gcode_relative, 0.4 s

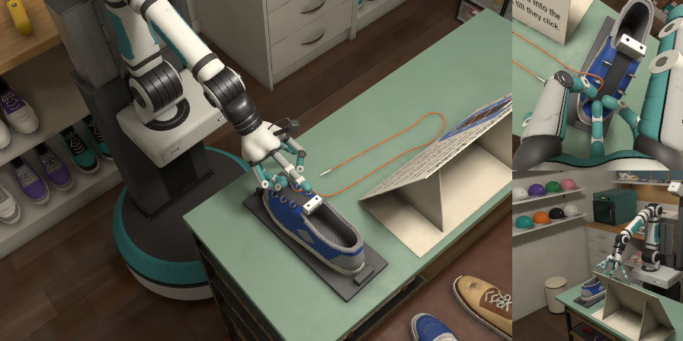R 564 23 104, 66 8 -75, -31 -87 -37, 13, tips 0 -15 133, 113 -36 129, 8 11 133, -9 12 133, -112 -37 130. Base. Camera 1087 -420 1114, -48 33 -81, 66 75 -8

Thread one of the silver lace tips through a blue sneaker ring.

G91 G1 X-3.2 Y-0.8 Z5.5 A0.0 B0.0 C0.0 S13.4
M100 (ring) 0.9 -0.5 -0.2
